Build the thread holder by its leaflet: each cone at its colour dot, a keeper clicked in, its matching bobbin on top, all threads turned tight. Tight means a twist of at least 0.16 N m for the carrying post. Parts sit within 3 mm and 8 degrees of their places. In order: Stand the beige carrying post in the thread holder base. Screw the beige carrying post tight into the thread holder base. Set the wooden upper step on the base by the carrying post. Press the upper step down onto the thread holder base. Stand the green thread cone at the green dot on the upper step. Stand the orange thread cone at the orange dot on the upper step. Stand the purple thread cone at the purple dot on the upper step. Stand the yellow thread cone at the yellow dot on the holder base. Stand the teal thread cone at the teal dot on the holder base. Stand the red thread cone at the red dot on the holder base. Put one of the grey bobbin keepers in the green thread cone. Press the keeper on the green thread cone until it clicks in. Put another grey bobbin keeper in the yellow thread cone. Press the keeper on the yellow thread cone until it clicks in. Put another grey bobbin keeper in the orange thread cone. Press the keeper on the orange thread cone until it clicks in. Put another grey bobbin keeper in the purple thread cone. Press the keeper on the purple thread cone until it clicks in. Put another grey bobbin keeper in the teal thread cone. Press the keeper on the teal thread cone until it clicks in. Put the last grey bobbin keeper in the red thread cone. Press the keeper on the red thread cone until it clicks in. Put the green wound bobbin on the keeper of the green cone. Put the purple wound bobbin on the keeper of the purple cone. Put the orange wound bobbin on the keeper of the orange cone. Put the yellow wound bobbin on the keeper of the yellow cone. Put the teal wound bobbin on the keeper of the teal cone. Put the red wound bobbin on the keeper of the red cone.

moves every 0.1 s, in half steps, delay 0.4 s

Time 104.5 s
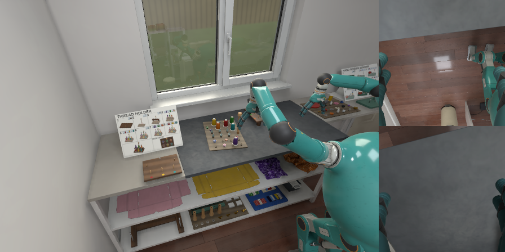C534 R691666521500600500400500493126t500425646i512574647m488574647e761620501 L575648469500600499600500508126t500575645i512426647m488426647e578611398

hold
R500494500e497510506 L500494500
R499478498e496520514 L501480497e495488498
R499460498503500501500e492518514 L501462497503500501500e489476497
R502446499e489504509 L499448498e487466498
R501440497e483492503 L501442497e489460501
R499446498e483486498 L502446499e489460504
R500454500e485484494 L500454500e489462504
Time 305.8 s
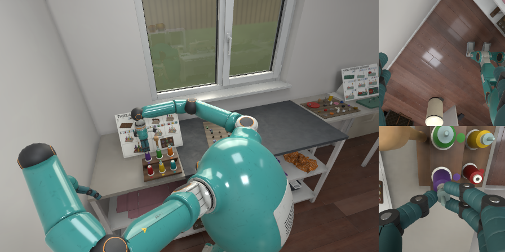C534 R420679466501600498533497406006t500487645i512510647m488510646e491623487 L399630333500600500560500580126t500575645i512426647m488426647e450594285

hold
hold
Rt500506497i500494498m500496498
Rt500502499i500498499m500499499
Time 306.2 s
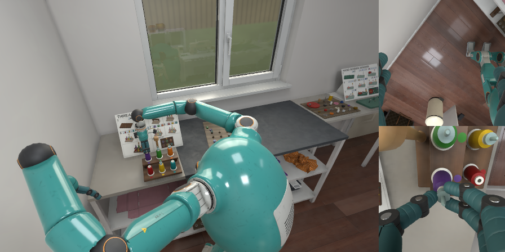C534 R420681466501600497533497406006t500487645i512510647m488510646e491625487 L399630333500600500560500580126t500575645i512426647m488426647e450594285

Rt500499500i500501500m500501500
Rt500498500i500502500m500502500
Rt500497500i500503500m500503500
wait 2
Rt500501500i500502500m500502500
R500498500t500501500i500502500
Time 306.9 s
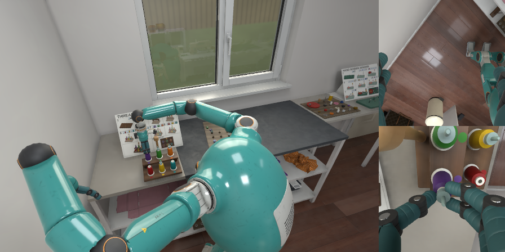C534 R420682466501600498533497406010t500485645i512512647m488512646e491625487 L399630333500600500560500580126t500575645i512426647m488426647e450594285

R500492500503500501500t500500501m500502500
R498486501
R499484503504500503500t500499500
R501488502
R501494502503500501500
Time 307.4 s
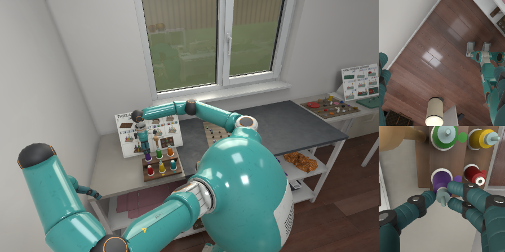C534 R420682466501600498533497406014t500484645i512515647m488515646e491625487 L399630333500600500560500580126t500575645i512426647m488426647e450594285

hold
hold
Ri500499500
R500498500t500505500i500495500m500496500
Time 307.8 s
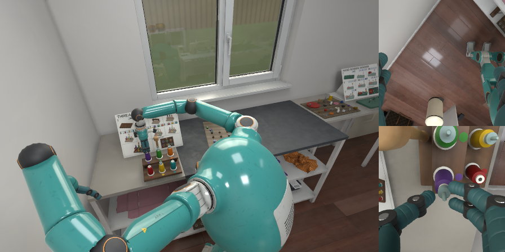C534 R420679466500600500533500406016t500483645i512516647m488516646e491623487 L399630333500600500560500580126t500575645i512426647m488426647e450594285

hold
Rt500505500i500495500m500496500
Rt500505500i500495500m500496500
Rt500505500i500495500m500496500
R501500502t500505500i500494500m500496500
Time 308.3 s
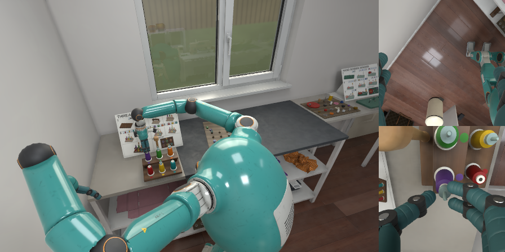C534 R420679466500600501533501406012t500485645i512513647m488514646e491623487 L399630333500600500560500580126t500575645i512426647m488426647e450594285

Rt500504500m500496500
Rt500503498i500497498m500498499
Rt500507496i500493496m500494497
Rt500512493i500490494m500490495
